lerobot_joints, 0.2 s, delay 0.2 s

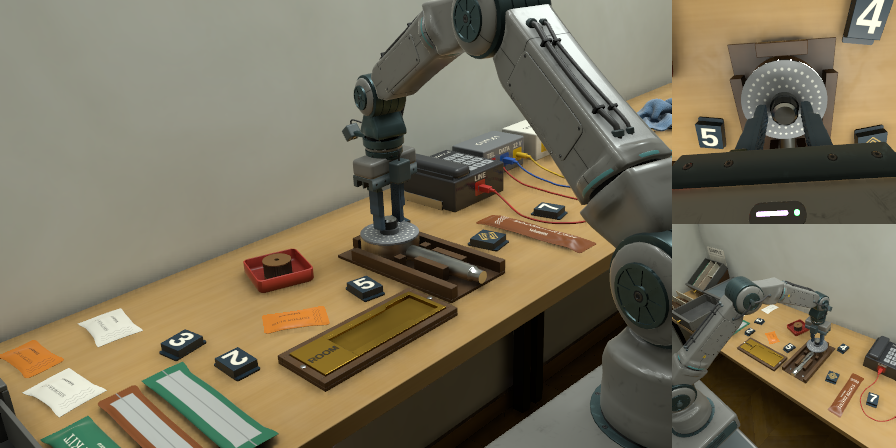R joints 15 46 1 75 -2 58 -16, 663 -152 72, 0 -1 -100, 6 -100 1, 37. Torso joints 481. Camera -254 667 571, 74 -56 -38, -63 -77 -8
{"j1.pos": 14.6, "j2.pos": 46.5, "j3.pos": 1.2, "j4.pos": 74.9, "j5.pos": -1.6, "j6.pos": 58.4, "j7.pos": -16.5, "grip.pos": 34, "t1.pos": 480.5}

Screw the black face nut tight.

{"j1.pos": 19.8, "j2.pos": 46.9, "j3.pos": 10.0, "j4.pos": 74.9, "j5.pos": -9.0, "j6.pos": 58.6, "j7.pos": -50.2, "grip.pos": 34, "t1.pos": 480.5}
